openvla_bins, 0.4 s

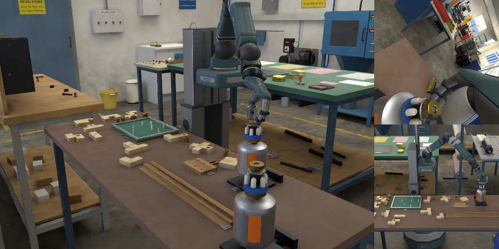R 223 -19 1171, -26 95 15, 42 25 -87, 26, tips 15 26 124, 22 67 125, 4 67 125. Base. Camera 569, -2 -96 -29

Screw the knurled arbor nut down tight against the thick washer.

127 128 127 138 177 110 31 128 128 128 128 128 128 128 128 128 128 128 128
